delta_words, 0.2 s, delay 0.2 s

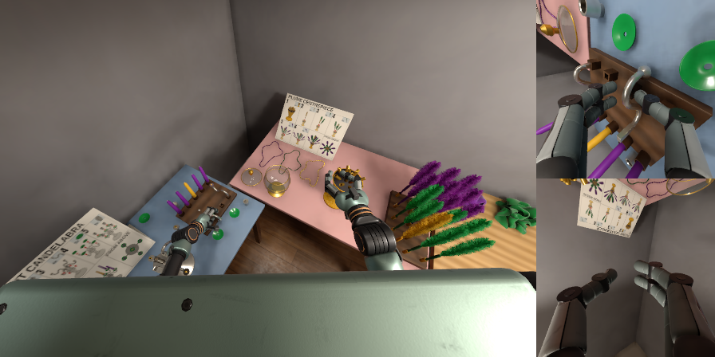R 234 506 335, -10 25 96, -98 17 -14, 23, tips 0 -20 145, 12 20 147, -12 20 147. L -275 854 325, 14 75 65, -24 66 -71, 24, tips 0 21 145, 12 -20 147, -12 -20 147. Base. Camera 1683, 0 84 54, 100 0 0

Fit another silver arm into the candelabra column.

R right 0 tipaway 0 open 1t500499500i500500500m500500500 L down 1 away 1 close 10t500496500i500507500m500505500 B500500500
